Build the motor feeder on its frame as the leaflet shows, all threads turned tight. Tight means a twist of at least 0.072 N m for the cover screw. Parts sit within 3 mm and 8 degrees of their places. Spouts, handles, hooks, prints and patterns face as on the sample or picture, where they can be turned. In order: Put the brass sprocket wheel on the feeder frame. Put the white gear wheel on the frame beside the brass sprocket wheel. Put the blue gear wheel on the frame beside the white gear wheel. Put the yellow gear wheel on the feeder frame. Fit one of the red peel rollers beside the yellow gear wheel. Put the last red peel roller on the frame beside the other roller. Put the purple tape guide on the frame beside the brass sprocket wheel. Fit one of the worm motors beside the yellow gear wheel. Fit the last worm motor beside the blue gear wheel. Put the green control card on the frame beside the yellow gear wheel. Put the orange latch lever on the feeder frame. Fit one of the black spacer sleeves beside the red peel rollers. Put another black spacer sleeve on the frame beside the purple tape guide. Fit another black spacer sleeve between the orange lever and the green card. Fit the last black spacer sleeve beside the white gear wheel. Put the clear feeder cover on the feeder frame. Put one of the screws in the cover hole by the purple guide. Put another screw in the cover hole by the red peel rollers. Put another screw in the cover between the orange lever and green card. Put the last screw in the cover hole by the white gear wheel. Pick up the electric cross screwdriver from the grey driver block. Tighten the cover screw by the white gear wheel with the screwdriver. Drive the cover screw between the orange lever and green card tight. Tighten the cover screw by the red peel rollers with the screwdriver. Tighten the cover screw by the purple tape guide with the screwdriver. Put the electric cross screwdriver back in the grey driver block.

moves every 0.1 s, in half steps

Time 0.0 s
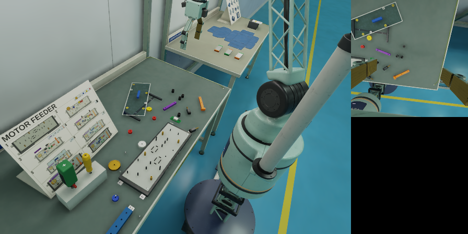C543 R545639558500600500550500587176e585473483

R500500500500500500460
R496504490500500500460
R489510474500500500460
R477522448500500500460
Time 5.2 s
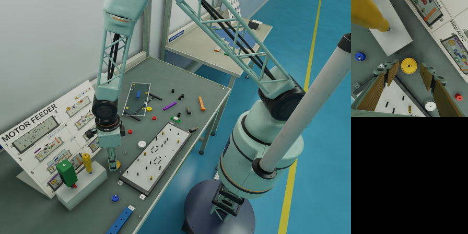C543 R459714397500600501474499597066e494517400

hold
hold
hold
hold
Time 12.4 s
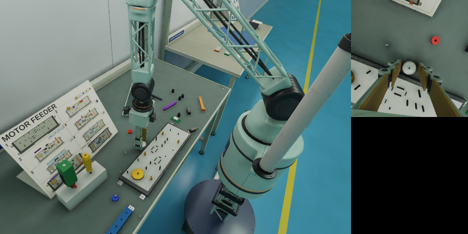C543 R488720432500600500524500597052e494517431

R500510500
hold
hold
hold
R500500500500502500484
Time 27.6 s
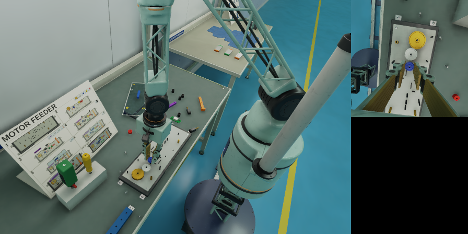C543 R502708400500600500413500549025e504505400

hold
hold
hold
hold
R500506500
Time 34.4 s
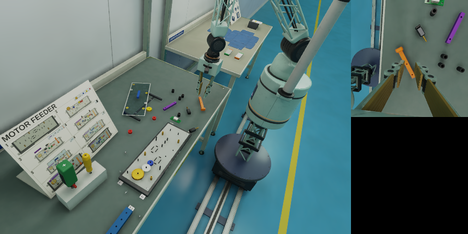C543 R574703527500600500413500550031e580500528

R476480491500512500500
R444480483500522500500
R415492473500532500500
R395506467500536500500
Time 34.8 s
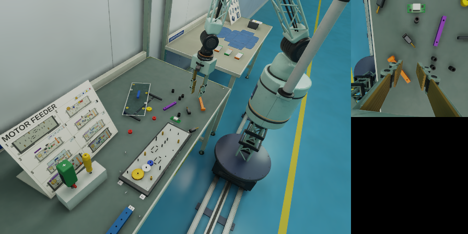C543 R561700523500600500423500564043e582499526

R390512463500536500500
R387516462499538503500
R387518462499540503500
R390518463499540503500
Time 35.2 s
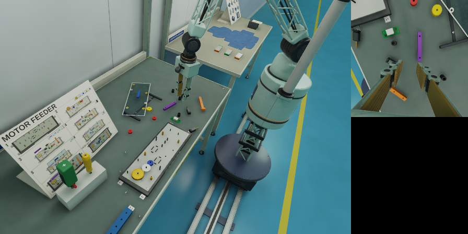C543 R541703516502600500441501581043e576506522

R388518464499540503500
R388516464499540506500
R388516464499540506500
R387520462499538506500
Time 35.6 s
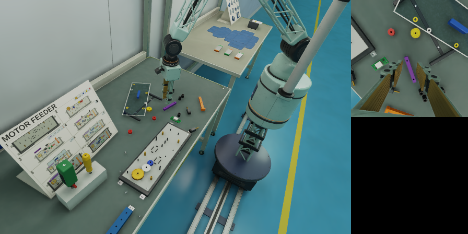C543 R515706508502600500470500595043e568515518

R392524463499534506500
R406530469499534506500
R424534476499534506500
R453532485499528506500
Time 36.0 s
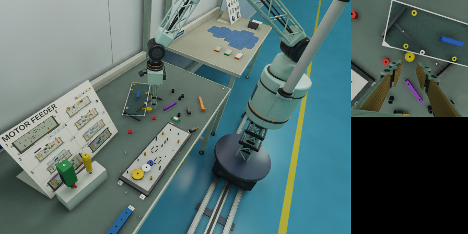C543 R498711503502600501491500600043e560528515

R481522493499518506500
R496510498499508506500
hold
R500502500499500503500
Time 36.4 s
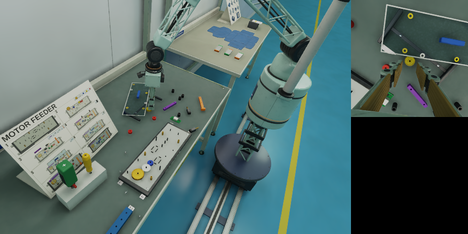C543 R496714502501600500499500600043e558530514

hold
R500500500
hold
R500502500
R497512499
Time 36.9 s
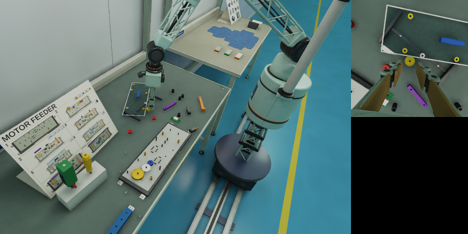C543 R496714502500600500499500600043e558530514

R497522499
R497528499
R500524500
R500516500
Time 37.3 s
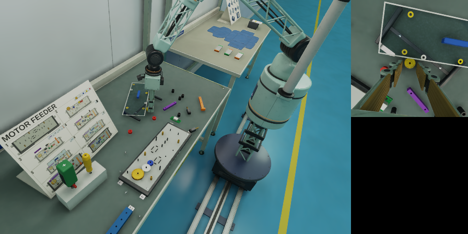C543 R495719502500600500499500600043e556534514

hold
R500502500
R500500500500500500484
hold
hold
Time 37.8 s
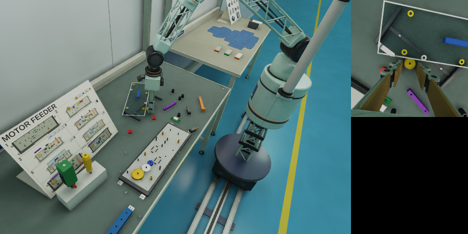C543 R495720502500600500499500600043e555535514

R500502500
hold
hold
hold
R500502500500500500495
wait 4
R508498495
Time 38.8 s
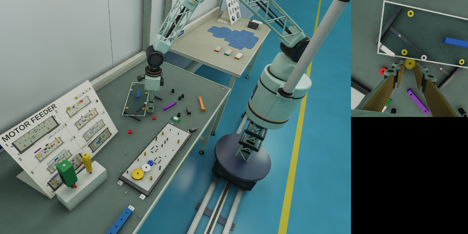C543 R495720502500600500499500600031e555535514

R515490490
R513460490
R507430489
R512424467499490498500
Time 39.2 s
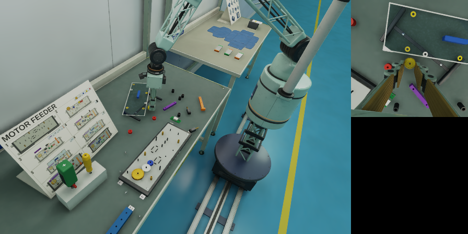C543 R498713500499600500499500600031e560528513

R518440437499478498500
R523464413502472499500
R527480399502472499500
R530492392502472499500
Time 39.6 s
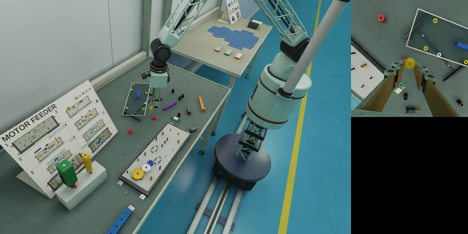C543 R501704487499600500484500599031e567522503

R531496391499470498500
R531494391497470499500
R530496392497470499500
R531494394497470499500
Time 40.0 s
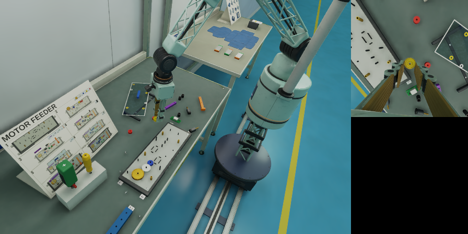C543 R508702462499600501462499592031e572522488

R530496392497470499500
R528498393497470499500
R529504395497472499500
R527516408497472499500
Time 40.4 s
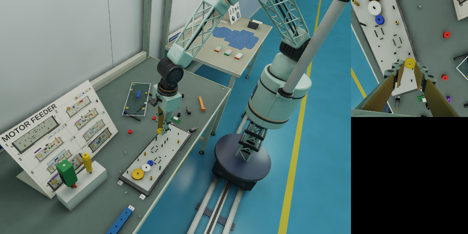C543 R513702442499600501445499583031e577524474

R522526425497470499500
R512528455494476499500
R505524481497484499500
R499514498496492500500
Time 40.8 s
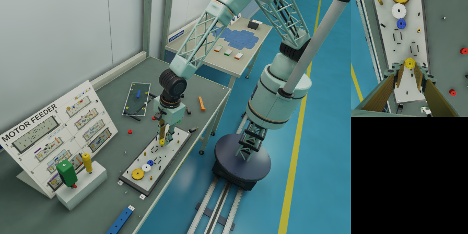C543 R517707429500600501430499571031e578529467

hold
R499500503
hold
R500500500
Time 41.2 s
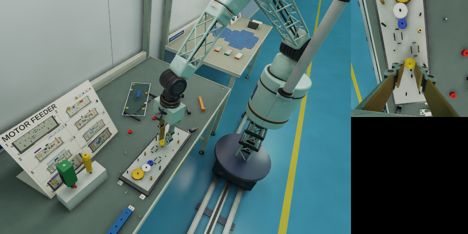C543 R517708429500600499429500570031e577529467

hold
hold
R500506500
R500512500502500499500
R500516500
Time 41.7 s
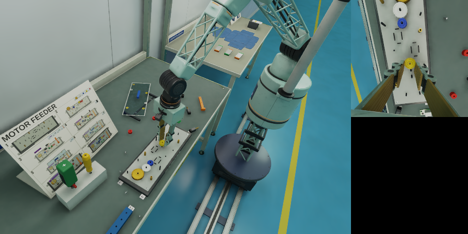C543 R517709429500600500429500570031e577530467

R500516500
R500520500
R500524500
R500520500
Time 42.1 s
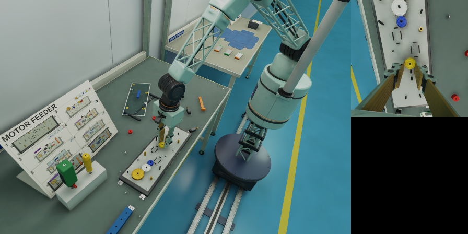C543 R517713429500600501429500570031e575533466

R500510500498500501510
R500502500498500501507
hold
hold
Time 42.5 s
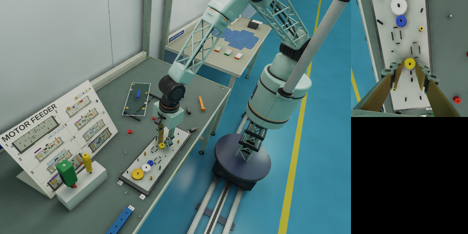C543 R517715429500600500429500570039e575534466

hold
hold
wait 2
R500482500
R497460502500500500497
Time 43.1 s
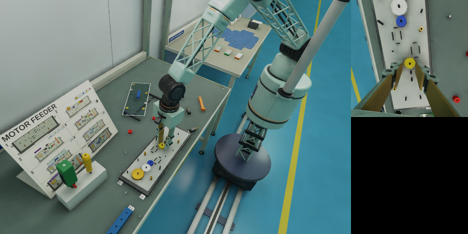C543 R517712429500600500429500570038e575533466

R475440513
R450442526
R420466542
R404492550
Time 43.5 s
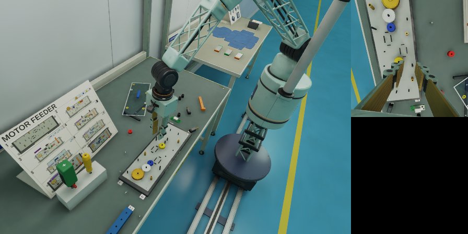C543 R505703435500600500429500570035e575529472

R394512557
R391512556
R394510557
R396514555
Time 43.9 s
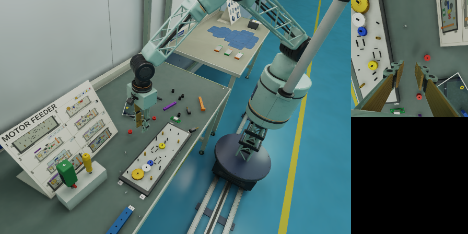C543 R484705447502600500429501570035e563539481

R412530548
R432546535
R462548519
R485538507
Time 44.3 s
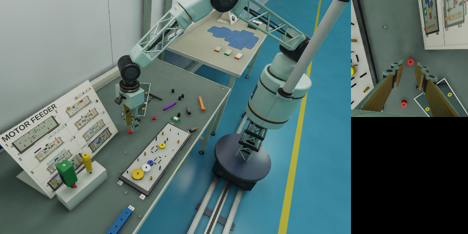C543 R472713453502600499429502570035e555551486

R498520501
hold
R500502500
hold
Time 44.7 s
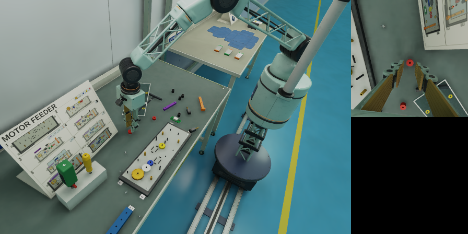C543 R472714453500600500429500570035e555552486

hold
hold
R499512498
R499524498
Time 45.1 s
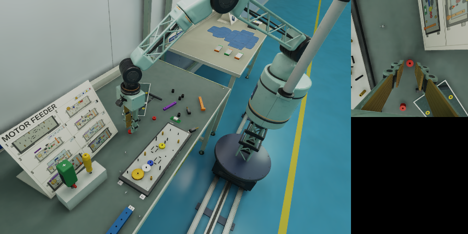C543 R472715453500600500429500570035e554552486

R499530498
R500526500
R500516500
R498510501
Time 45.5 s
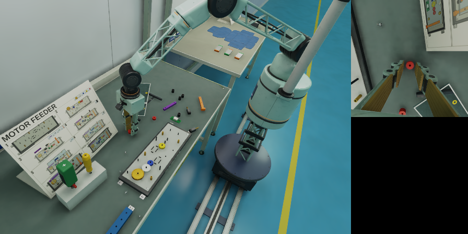C543 R472721453500600500429500570035e553556485

hold
R500500500500500500483
hold
hold
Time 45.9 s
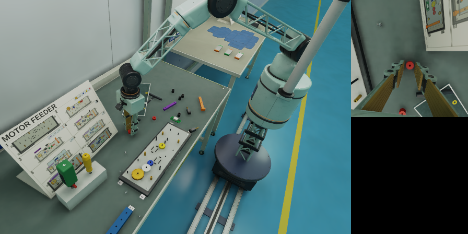C543 R472721453500600500429500570026e553557485

hold
hold
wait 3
R500482500
R502458499
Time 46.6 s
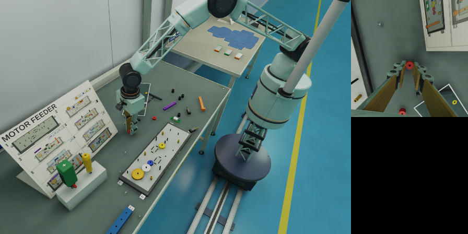C543 R472720453500600500429500570021e553556485

R513428494
R530418488502496499500
R563440477502490499500
R594472465502484499500
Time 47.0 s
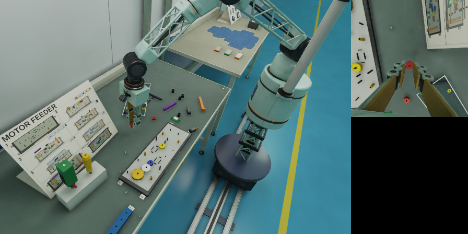C543 R478705450499600499427500568021e560542485

R608500459501482497500
R612500456502482496500
R610500457501484494500
R608502459501484494500
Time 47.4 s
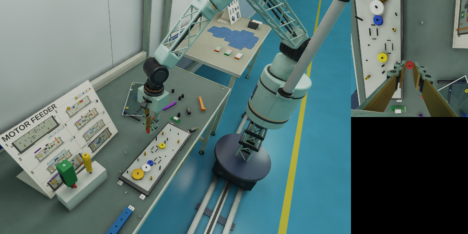C543 R500705442498600500419498559021e570531477

R602504463500484496500
R589508468500484496500
R562514478
R530520488500496496500
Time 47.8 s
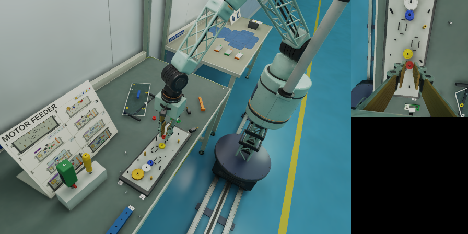C543 R518706435498600500414498550021e578526470

R510516496500498496500
R502510499
R500502500500500500500
hold
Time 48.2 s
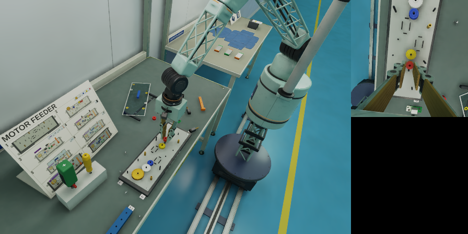C543 R519709434500600500413500550021e577527470

hold
hold
R500508500
R500512500
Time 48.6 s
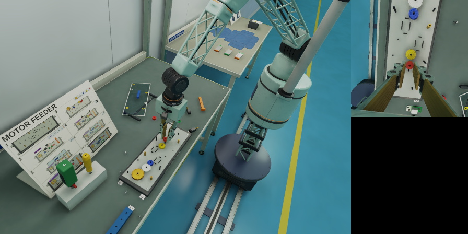C543 R519708434500600500413500550021e577527469

R500516500
R500514500
R500520500
R500524500
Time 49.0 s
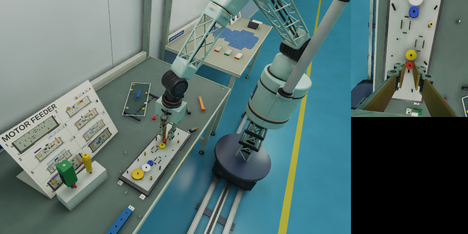C543 R519712434500600500413500550021e576530469

R500520500
R500510500500500500510
R500504500500500500507
hold
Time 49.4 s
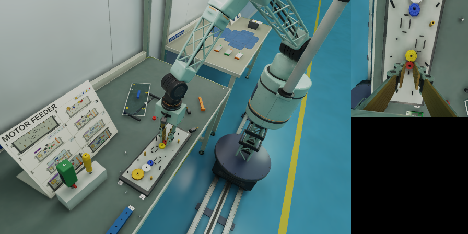C543 R519715434500600500413500550021e575532468

hold
hold
hold
R500482500
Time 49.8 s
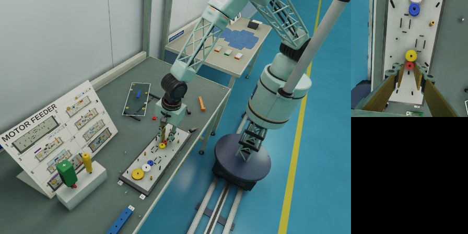C543 R519715434500600500413500550029e575532468

R497464507500500500506
R488454533
R478462563
R469480590
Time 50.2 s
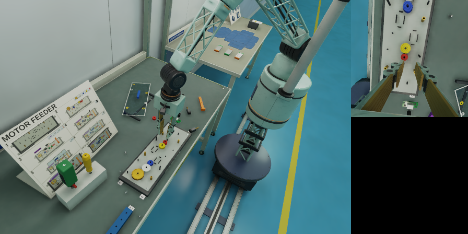C543 R516707443500600500413500550035e576526474

R465496602
R462506606
R462508606
R462506606
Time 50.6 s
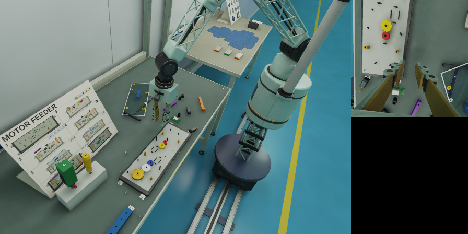C543 R510708462500600499413501550035e570525488

R463510603
R468516593
R472522576
R482526547
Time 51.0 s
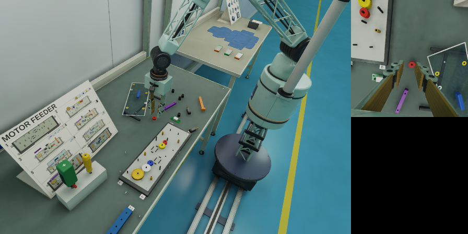C543 R502711483501600499413501550035e564527501

R492526521
R499518503
R502508499
R502500499
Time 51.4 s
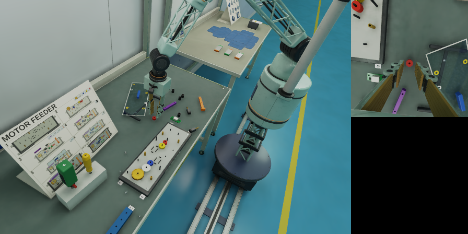C543 R502714484500600500413500550035e562530502

hold
hold
R500512500
R500524500
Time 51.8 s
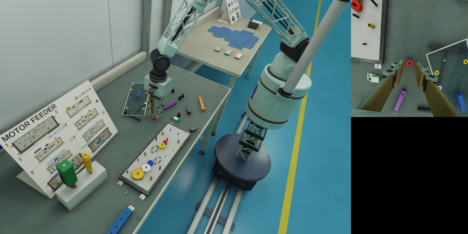C543 R502716484500600500413500550035e561530501

R500530500
R500526500
R500516500
R499510498
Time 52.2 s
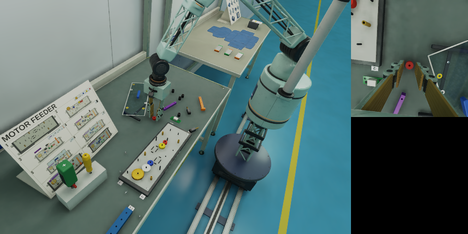C543 R502721484500600500413500550035e559534501

hold
hold
hold
R501498502500500500484
hold
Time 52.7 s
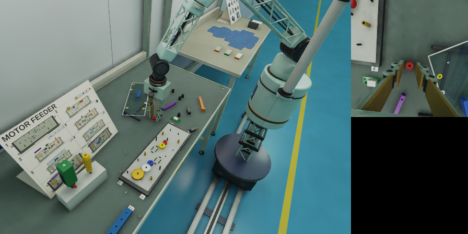C543 R502721484500600500413500550035e559534500

R500500500
hold
hold
hold
hold
R500500500500500500496
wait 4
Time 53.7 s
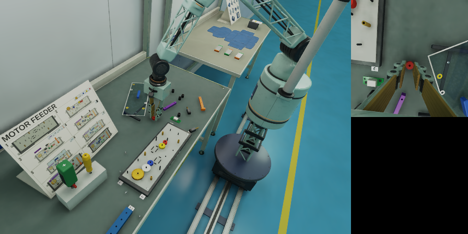C543 R502721484500600500413500550021e559534500

hold
R502486499
R505468492
R512448474
R522440451
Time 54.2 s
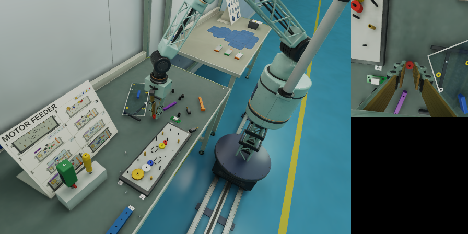C543 R503715482500600500413500550021e562529500

R531450429
R539466415
R543486407
R544490404
